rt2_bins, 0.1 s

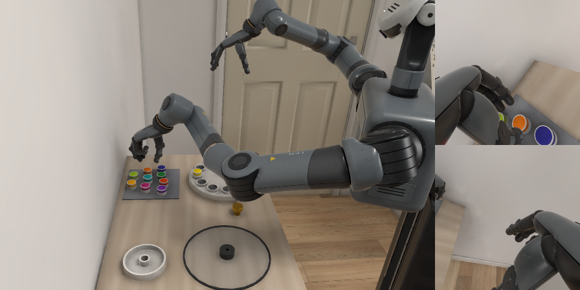R 546 -265 317, 0 0 -100, 100 0 0, 96, tips 17 -13 122, 29 106 123, 6 107 125, -18 107 121. L 733 0 70, 0 1 -100, -100 -2 0, 35, tips 17 -21 123, 26 -73 125, 6 -73 125, -13 -40 67. Base. Camera 233 921 666, 25 -85 -47, -95 -30 4

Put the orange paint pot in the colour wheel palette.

0 128 128 128 128 128 128 0 128 128 128 128 128 128 128 128 128 128 128 128 128 128 126 128 128 128 160 128 128 128 128 128 128 128 128 128 128 128 128 128 128 128
